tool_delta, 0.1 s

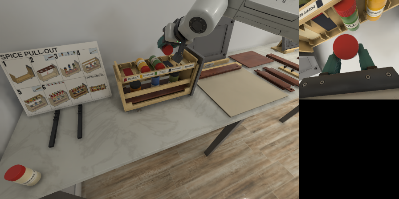R 67 208 522, -31 61 73, -95 -22 -21, 42. Base. Head -20 46. Camera 507, 0 72 69, 100 0 0

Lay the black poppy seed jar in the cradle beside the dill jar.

R510465519503498476490 B500500500 E500500
